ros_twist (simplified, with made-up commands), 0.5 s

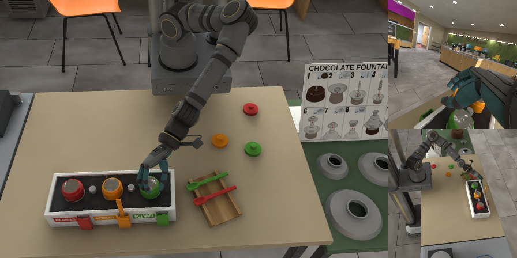R 606 -88 156, 61 -3 -80, 36 -88 31, 25, tips 13 21 105, 18 58 106, 4 58 106. Base. Camera 1082 -38 962, -64 7 -77, 7 100 2

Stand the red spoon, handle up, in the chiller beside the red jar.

twist: {linear: {x: -0.027, y: 0.104, z: -0.067}, angular: {x: -0.23, y: 0.47, z: 0.46}}
gripper: {position: 0.025}
thumb: {thumb_x: 0.000, thumb_y: 0.000, thumb_z: 0.000}
index: {index_x: 0.000, index_y: 0.000, index_z: 0.000}
middle: {middle_x: 0.000, middle_y: 0.000, middle_z: 0.000}
cmd_vel: {linear: {x: 0.000, y: 0.000}, angular: {z: 0.000}}
